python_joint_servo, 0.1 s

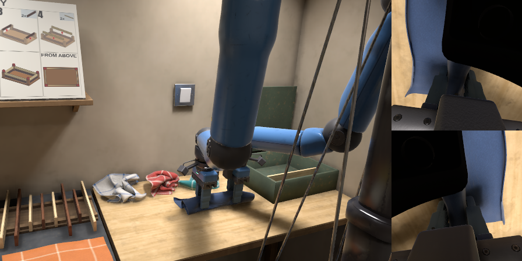R joints -25 8 75 -1 -82 -62, 450 -47 30, 3 0 -100, 100 -5 3, 31. L joints -21 7 76 -1 -82 -72, 455 76 29, 3 0 -100, -100 5 -3, 29. Torso joints 816. Base. Camera -424 577 549, 85 -45 -26, -45 -89 5
right.servo_j([-0.436, 0.145, 1.312, -0.014, -1.429, -1.087])
right.gripper.move(0.031)
left.servo_j([-0.363, 0.127, 1.331, -0.012, -1.432, -1.254])
left.gripper.move(0.029)
torso.move(0.816)
base.move(0.000, 0.000, 0.000)

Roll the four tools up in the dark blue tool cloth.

right.servo_j([-0.459, 0.084, 1.428, -0.064, -1.397, -1.059])
right.gripper.move(0.024)
left.servo_j([-0.378, 0.062, 1.453, -0.042, -1.390, -1.230])
left.gripper.move(0.022)
